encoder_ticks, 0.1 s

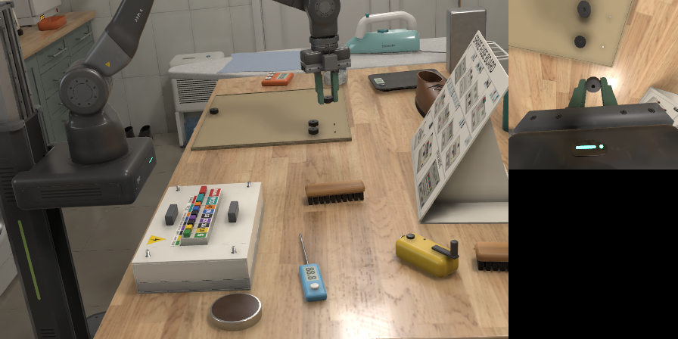R joints -10 45 69 0 65 -97, 643 36 979, 0 0 -100, 96 29 1, 25. Torso joints 481. Base. Camera 652 -1546 1460, -12 92 -38, 99 9 -10
1935,2564,2835,2049,2789,942,25,481,0,0,2048

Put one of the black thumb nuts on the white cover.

1991,2533,2859,2048,2797,878,0,481,0,0,2048
